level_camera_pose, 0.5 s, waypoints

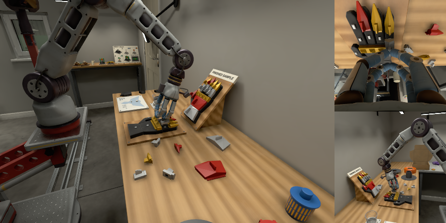R -26 315 626, -35 93 -14, 34 -1 -94, 0, tips 18 -8 146, 18 7 146, -18 4 146, -18 -6 146. Base. Camera 409, 0 43 91, 100 0 0
R494579407465593486534499406000t500500500i500500500m500500500r500500500 B500500500

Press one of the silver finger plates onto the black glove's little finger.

R494581407465593488531500405000t500515493i500479489m500480489r500520490
